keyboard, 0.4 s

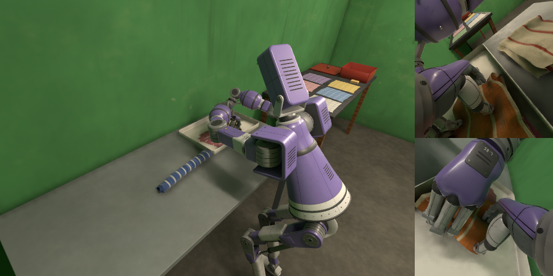R 148 842 1424, -1 100 0, -75 -1 -67, 67, tips 15 4 124, 21 86 125, 4 86 125, -13 86 122. L 212 842 1356, 0 100 0, -70 0 -72, 60, tips 15 -8 124, 21 -82 125, 4 -83 125, -12 -83 122. Base. Camera 1702, 3 56 83, 100 -5 0

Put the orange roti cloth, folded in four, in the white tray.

R> d4 f1 w3 z14 thumb 0 -2 0 index 0 7 0 middle 0 8 0 ring 0 5 0 L> d4 w4 z15 thumb 0 6 0 index 0 -6 0 middle 0 -6 0 ring 0 -4 0
